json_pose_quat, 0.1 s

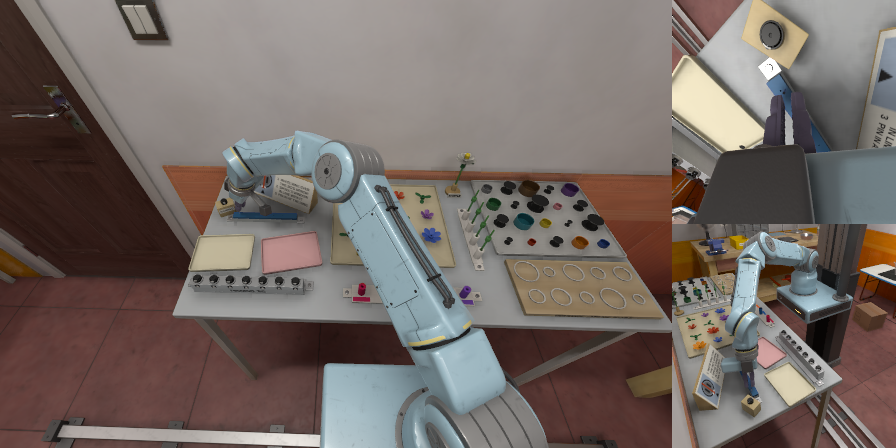R 601 480 55, 10 32 -94, 92 -39 -4, 8. Base. Camera 16 186 697, 63 1 -77, 2 -100 0
{"arm": {"position": [0.601, 0.480, 0.055], "rotation": [0.108, -0.824, -0.541, -0.129], "gripper": 0.008}, "base": [0.000, 0.000, 0.000]}

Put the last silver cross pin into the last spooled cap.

{"arm": {"position": [0.600, 0.484, 0.055], "rotation": [0.076, -0.916, -0.374, -0.124], "gripper": 0.009}}
